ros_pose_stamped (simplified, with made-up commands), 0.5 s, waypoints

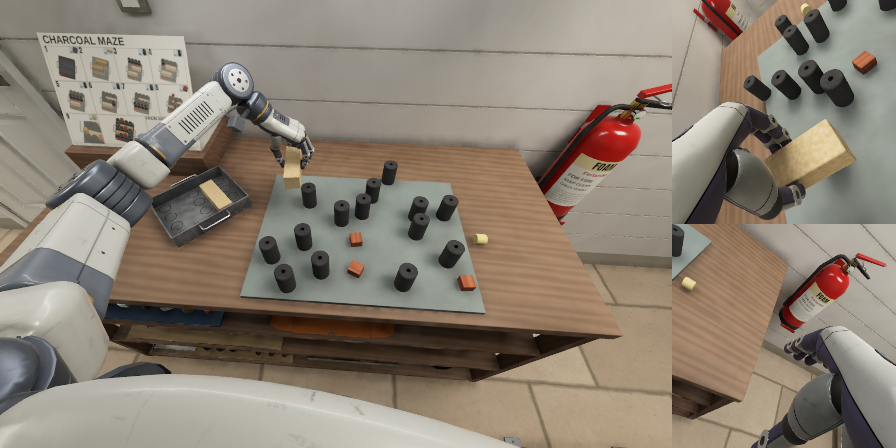R 360 -516 262, 0 0 -100, 100 0 0, 96, tips 15 -12 123, 21 106 124, 4 106 125, -13 107 122, -28 104 102. L 646 241 147, 1 0 -100, -26 97 0, 34, tips 15 -21 124, 24 -70 125, 7 -70 125, -10 -41 57, -22 -41 52. Base. Head 12 52. Camera 124 16 600, 60 13 -79, 21 -98 0
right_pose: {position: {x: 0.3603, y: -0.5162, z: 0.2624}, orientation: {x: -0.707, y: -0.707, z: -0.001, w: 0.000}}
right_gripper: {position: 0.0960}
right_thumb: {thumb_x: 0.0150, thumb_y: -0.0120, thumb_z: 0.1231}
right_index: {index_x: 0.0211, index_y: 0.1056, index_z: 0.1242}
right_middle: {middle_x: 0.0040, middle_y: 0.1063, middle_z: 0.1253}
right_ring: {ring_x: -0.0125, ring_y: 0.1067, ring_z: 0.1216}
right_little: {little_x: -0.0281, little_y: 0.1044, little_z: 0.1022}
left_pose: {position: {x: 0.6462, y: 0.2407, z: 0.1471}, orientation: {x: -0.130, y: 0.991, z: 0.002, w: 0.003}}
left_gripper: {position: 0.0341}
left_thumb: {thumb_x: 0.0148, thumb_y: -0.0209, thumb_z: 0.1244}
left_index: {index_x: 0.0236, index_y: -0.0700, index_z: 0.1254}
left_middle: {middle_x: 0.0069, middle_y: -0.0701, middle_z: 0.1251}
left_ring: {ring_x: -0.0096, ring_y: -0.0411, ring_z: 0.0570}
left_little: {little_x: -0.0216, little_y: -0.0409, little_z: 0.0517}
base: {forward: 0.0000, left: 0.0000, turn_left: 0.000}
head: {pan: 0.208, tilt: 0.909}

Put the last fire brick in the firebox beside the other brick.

right_pose: {position: {x: 0.3599, y: -0.5165, z: 0.2622}, orientation: {x: -0.707, y: -0.707, z: 0.000, w: 0.000}}
left_pose: {position: {x: 0.6034, y: 0.3637, z: 0.1486}, orientation: {x: -0.267, y: 0.964, z: 0.000, w: 0.000}}
left_gripper: {position: 0.0194}
left_thumb: {thumb_x: 0.0171, thumb_y: -0.0497, thumb_z: 0.1155}
left_index: {index_x: 0.0218, index_y: -0.0553, index_z: 0.1216}
left_middle: {middle_x: 0.0062, middle_y: -0.0557, middle_z: 0.1199}
left_ring: {ring_x: -0.0106, ring_y: -0.0423, ring_z: 0.0559}
left_little: {little_x: -0.0214, little_y: -0.0413, little_z: 0.0508}
base: {forward: 0.0000, left: 0.0001, turn_left: 0.000}
